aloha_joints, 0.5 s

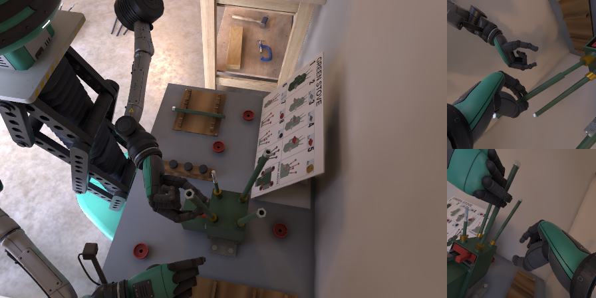R joints -7 17 28 75 111 -60 -88, 443 -366 230, 59 49 -64, 68 14 72, 20, tips 15 23 124, 15 71 125, 7 43 74, -10 40 66, -21 39 60. L joints 41 -4 -91 74 -55 -37 2, 441 -270 327, 99 -16 4, 15 97 18, 8, tips 15 -35 124, 23 -59 125, 7 -58 126, -10 -42 56, -22 -42 51. Torso joints 447. Base. Camera 511 -445 883, -7 49 -87, 99 17 2
[0.717, -0.062, -1.588, 1.284, -0.957, -0.641, 0.027, 0.09, 0.015, -0.035, 0.124, 0.023, -0.059, 0.125, 0.007, -0.058, 0.126, -0.010, -0.042, 0.056, -0.022, -0.042, 0.051, -0.125, 0.298, 0.481, 1.311, 1.942, -1.040, -1.530, 0.20, 0.015, 0.023, 0.124, 0.015, 0.071, 0.125, 0.007, 0.043, 0.074, -0.010, 0.040, 0.066, -0.021, 0.039, 0.060, 0.447, 0.000, 0.000, 0.000]

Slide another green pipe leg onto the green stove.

[0.673, -0.094, -1.612, 1.115, -1.178, -0.605, 0.259, 0.00, 0.016, -0.048, 0.120, 0.023, -0.053, 0.123, 0.006, -0.051, 0.122, -0.011, -0.042, 0.056, -0.021, -0.042, 0.051, -0.125, 0.298, 0.481, 1.312, 1.941, -1.040, -1.529, 0.21, 0.015, 0.023, 0.124, 0.015, 0.071, 0.125, 0.006, 0.044, 0.074, -0.010, 0.040, 0.066, -0.021, 0.039, 0.060, 0.447, 0.000, 0.000, 0.000]
